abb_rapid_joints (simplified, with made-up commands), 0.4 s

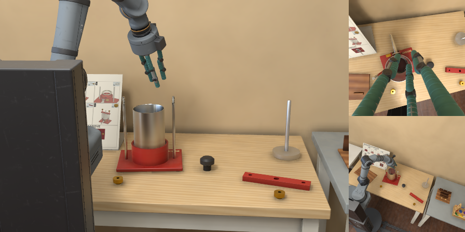R joints -9 41 10 113 0 35 99, 591 -186 304, 42 -17 -89, 46 -81 37, 34. Torso joints 812. Base. Camera -1084 -414 723, 95 10 -31, 10 -100 -1
MoveAbsJ [-8.6,41.0,9.9,113.4,0.2,35.3,99.1], v10, fine, tool0;
g_MoveTo 34.1;
Set_torso [812.3];
Set_base [0.0,0.0,0.0];

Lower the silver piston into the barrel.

MoveAbsJ [-8.4,40.9,10.1,113.3,0.4,35.4,98.8], v300, fine, tool0;
Set_base [-0.9,-92.1,0.0];
